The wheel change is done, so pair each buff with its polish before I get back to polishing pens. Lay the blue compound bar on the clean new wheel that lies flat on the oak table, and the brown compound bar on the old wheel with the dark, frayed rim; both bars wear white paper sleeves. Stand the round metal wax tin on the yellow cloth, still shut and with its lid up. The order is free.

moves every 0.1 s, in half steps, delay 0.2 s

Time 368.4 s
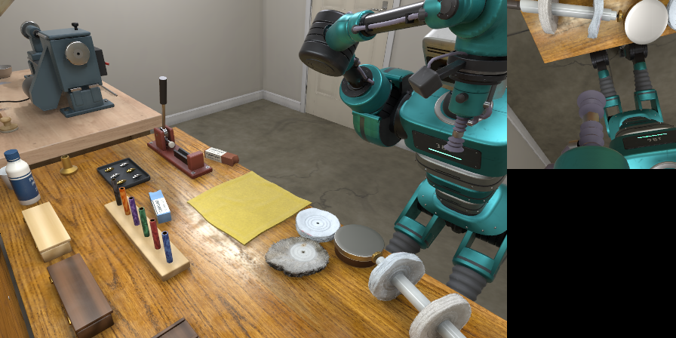C530 R570558359500600500435500576040e536533417

hold
R493520510
R485550526
R478574538
R473586545
R472592546e447536542
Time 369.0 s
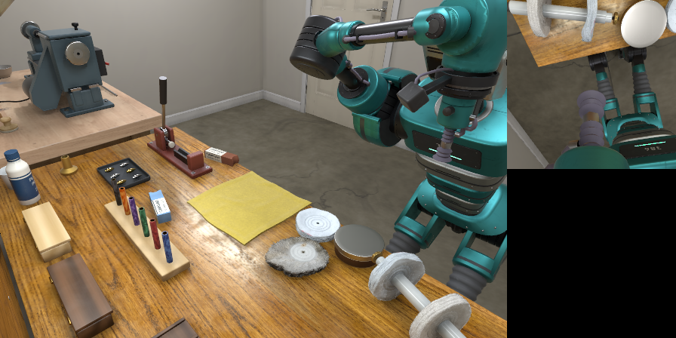C530 R568565363500600500435500576040e532535419

R471592548
R473592549
R471594548
R472590546
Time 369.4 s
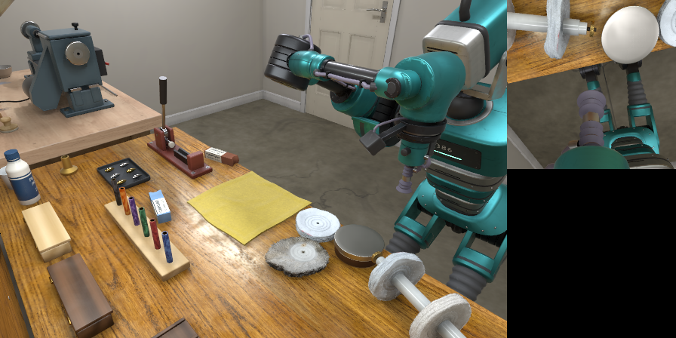C530 R562585373500600500435500576040e520544427

R474582543
R483558530e479526529
R494524513
R499504502
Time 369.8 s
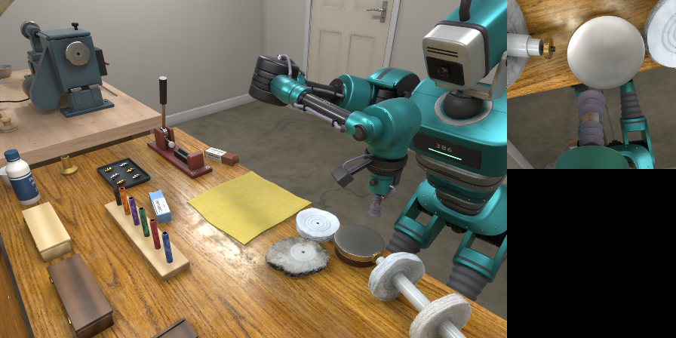C530 R556604383500600500435500576040e512555435

hold
R500500500500500500460
R496514502
R488536504
R484550506
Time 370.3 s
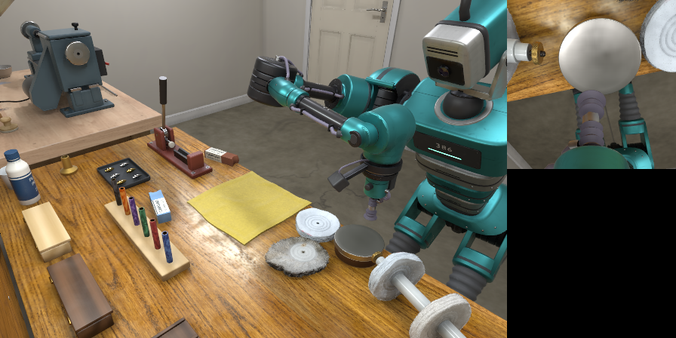C530 R556606384500600500435500576040e511556437

R488552504
R493544503
R496534502
R499524502
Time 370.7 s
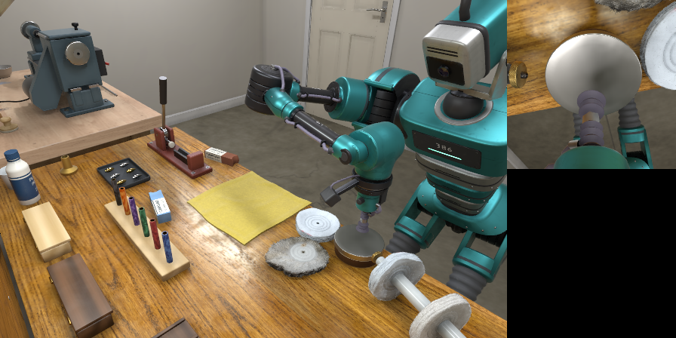C530 R553615385500600500435500576000e509561438

R500516500
R501508498
hold
hold
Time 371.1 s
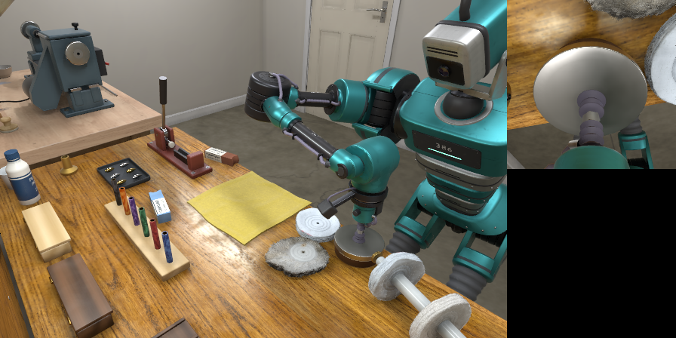C530 R553621385500600500435500576000e508564438

R500482500e503484502
R494458506e502472516
R471446522500502500500
R448448540
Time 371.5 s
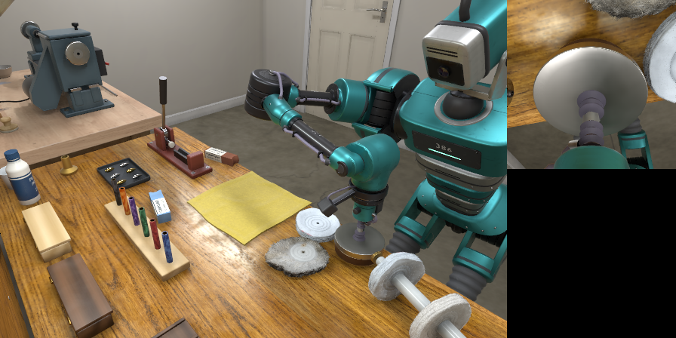C530 R553618385500600500435500576000e509563438

R429464554500502500500
R420482560500504500500
R415492564e499514602
R415496564502504501500e505512599
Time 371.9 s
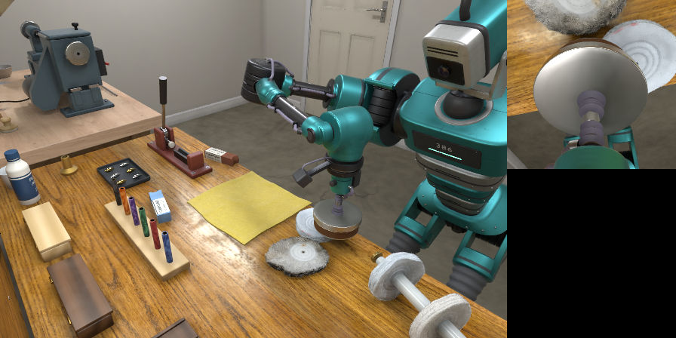C530 R540609394500600499437500577000e506560453

R415498564502506501500e510516595
R415500564e514520588
R415502564500504500500e519520577
R415504564500504500500
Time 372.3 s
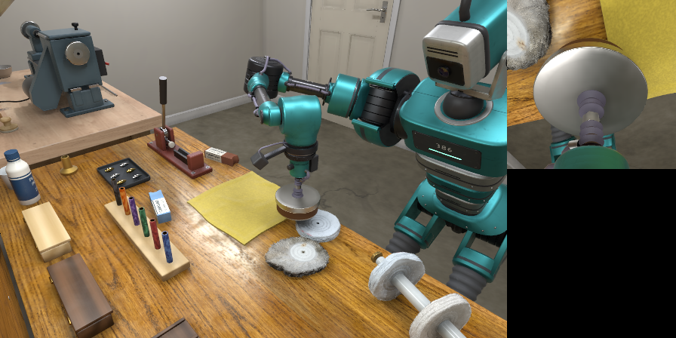C530 R522609409500600500439500579000e507564475

R416510563502504501500
R423518560502504501500
R443528544
R464536527
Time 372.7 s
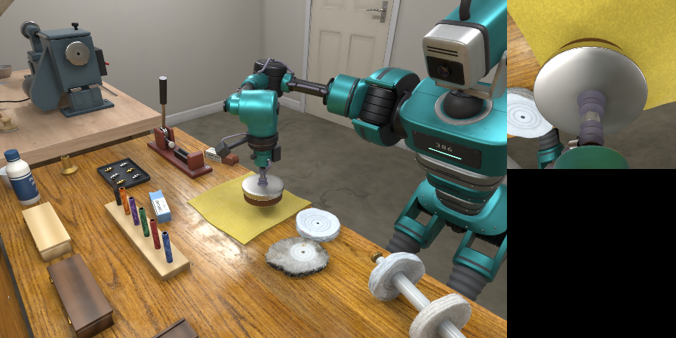C530 R506610421501600500441501581000e511569491

R483526511
R496508502
hold
hold
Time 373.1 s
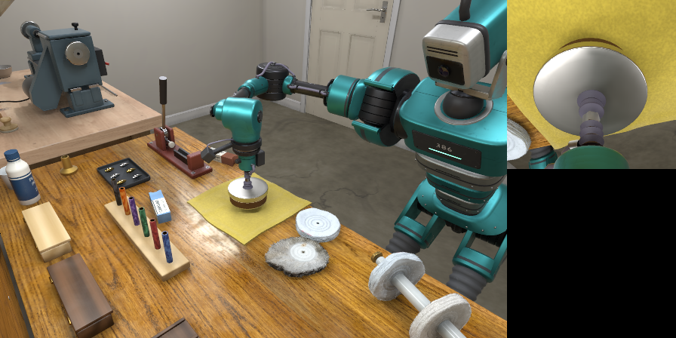C530 R497617428500600500442500581000e513572495

hold
R500508500
R500518500
R500518500
R500510500
hold
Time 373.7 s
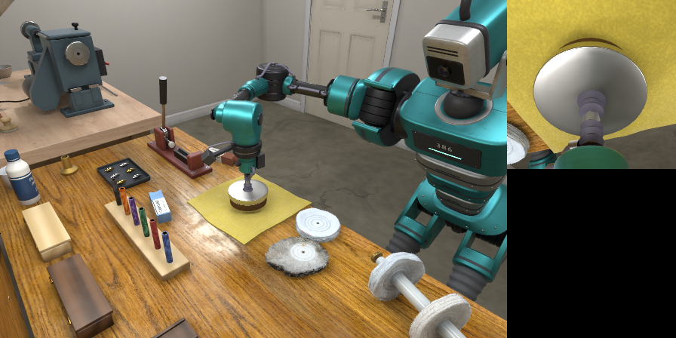C530 R497619427500600500442500581000e513573495

R500502500
hold
hold
R500502500500500500530
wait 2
